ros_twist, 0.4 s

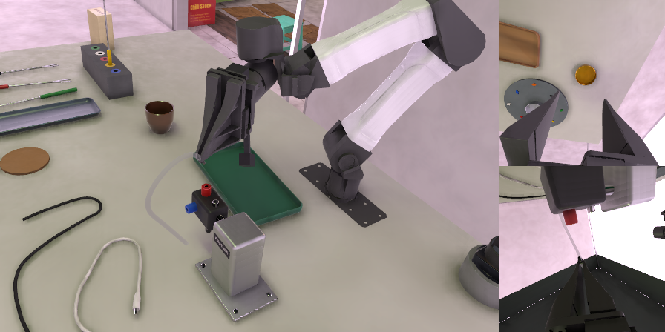R 379 -312 186, 86 50 -8, -50 87 2, 5. L 397 295 117, 1 2 -100, -4 100 2, 75. Camera 641 144 553, -49 -64 -59, -83 55 10

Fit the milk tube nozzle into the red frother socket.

right_twist: {linear: {x: -0.026, y: 0.008, z: -0.025}, angular: {x: -0.11, y: -0.25, z: 0.16}}
right_gripper: {position: 0.000}
left_twist: {linear: {x: 0.000, y: 0.000, z: 0.000}, angular: {x: 0.00, y: 0.00, z: 0.00}}
left_gripper: {position: 0.075}
